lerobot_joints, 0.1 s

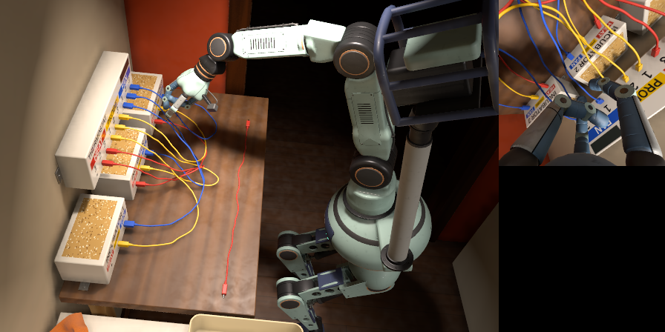R joints 18 3 98 35 41 -54, 551 -80 199, 57 17 -80, 77 23 60, 30, tips 0 28 102, 18 10 147, -18 10 147. Torso joints 148. Base. Camera 345 938 1129, -2 -67 -74, -100 -5 7
{"j1.pos": 17.6, "j2.pos": 3.0, "j3.pos": 98.4, "j4.pos": 35.3, "j5.pos": 40.9, "j6.pos": -54.4, "grip.pos": 21, "thumb_x.pos": 0.0, "thumb_y.pos": 28.4, "thumb_z.pos": 102.4, "index_x.pos": 17.8, "index_y.pos": 10.2, "index_z.pos": 146.7, "middle_x.pos": -18.1, "middle_y.pos": 10.2, "middle_z.pos": 146.8, "t1.pos": 147.6, "forward.pos": 0.0, "left.pos": 0.0, "turn_left.pos": 0.0}

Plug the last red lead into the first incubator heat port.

{"j1.pos": 14.3, "j2.pos": -0.6, "j3.pos": 103.8, "j4.pos": 37.1, "j5.pos": 41.8, "j6.pos": -60.7, "grip.pos": 22, "thumb_x.pos": 0.0, "thumb_y.pos": 28.3, "thumb_z.pos": 102.5, "index_x.pos": 17.9, "index_y.pos": 10.3, "index_z.pos": 146.7, "middle_x.pos": -18.2, "middle_y.pos": 10.2, "middle_z.pos": 146.8, "t1.pos": 147.6, "forward.pos": 0.0, "left.pos": 0.0, "turn_left.pos": 0.0}
